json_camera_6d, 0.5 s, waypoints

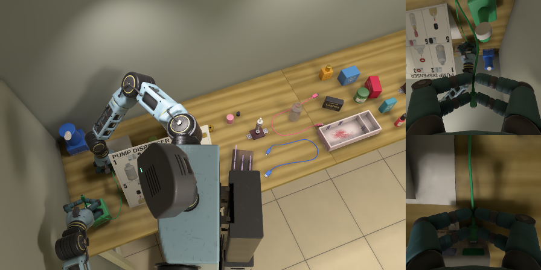R -402 145 1567, 7 54 84, -93 33 -14, 4, tips 19 -10 109, 19 10 109, -19 13 110, -19 -13 110. L -404 235 1233, -10 -40 91, -99 15 -4, 3, tips 19 10 109, 19 -10 109, -19 -11 109, -19 11 109. Base. Camera 1472, -3 -46 -89
{"right": {"position": [-0.402, 0.145, 1.567], "rotation": [0.355, 0.771, -0.528, -0.932, 0.332, -0.141], "gripper": 0.004, "thumb": [0.019, -0.010, 0.109], "index": [0.019, 0.010, 0.109], "middle": [-0.019, 0.013, 0.110], "ring": [-0.019, -0.013, 0.110]}, "left": {"position": [-0.404, 0.235, 1.233], "rotation": [0.123, 0.903, 0.411, -0.987, 0.153, -0.042], "gripper": 0.003, "thumb": [0.019, 0.010, 0.109], "index": [0.019, -0.010, 0.109], "middle": [-0.019, -0.011, 0.109], "ring": [-0.019, 0.011, 0.109]}, "base": [0.000, 0.000, 0.000]}

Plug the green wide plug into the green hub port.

{"right": {"position": [-0.406, 0.137, 1.572], "rotation": [0.354, 0.767, -0.535, -0.933, 0.332, -0.141], "gripper": 0.004, "thumb": [0.019, -0.010, 0.109], "index": [0.019, 0.009, 0.109], "middle": [-0.019, -0.011, 0.085], "ring": [-0.019, 0.011, 0.085]}, "left": {"position": [-0.404, 0.234, 1.234], "rotation": [0.123, 0.904, 0.409, -0.987, 0.153, -0.042], "gripper": 0.003, "thumb": [0.019, 0.009, 0.109], "index": [0.019, -0.009, 0.109], "middle": [-0.019, 0.011, 0.087], "ring": [-0.019, -0.011, 0.086]}, "base": [0.000, 0.000, 0.000]}
